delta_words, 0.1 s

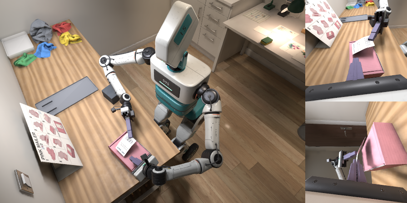R -158 1026 496, 19 10 -98, 12 98 13, 0. L -140 1033 363, -56 64 53, 69 0 72, 0. Base. Camera 1157, -2 81 59, 100 3 0

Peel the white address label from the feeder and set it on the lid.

R right 1 down 2 near 7 tipaway 0 close 1 L right 0 tipaway 0
